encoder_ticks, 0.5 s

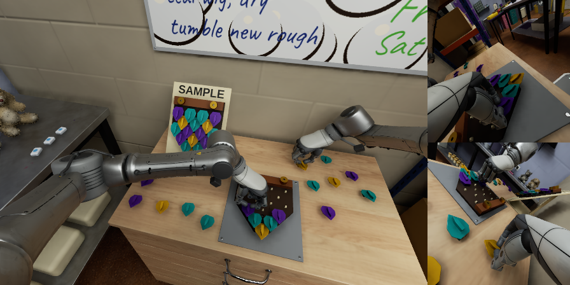R joints 72 48 -113 47 -12 62 59, 697 -280 19, 5 6 -100, -14 99 5, 0, tips 18 39 122, 19 62 124, 7 47 80, -11 44 71. L joints 54 28 -67 108 74 -63 -15, 486 -72 32, -9 5 -99, 13 99 4, 0, tips 18 -39 121, 20 -61 122, 7 -49 67, -12 -47 60. Torso joints 733. Base. Camera 138 6 636, 72 7 -69, 9 -100 0
2864,2592,761,2580,1916,2757,2716,0,18,39,122,19,62,124,7,47,80,-11,44,71,2663,2372,1287,3279,2892,1335,1880,0,18,-39,121,20,-61,122,7,-49,67,-12,-47,60,733,0,0,2048

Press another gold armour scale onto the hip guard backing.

2875,2606,762,2603,1908,2751,2726,0,21,63,111,24,40,110,7,47,77,-11,44,68,2648,2470,1333,3401,2936,1325,1878,4,18,-36,122,19,-65,123,7,-47,76,-11,-44,68,733,0,0,2048
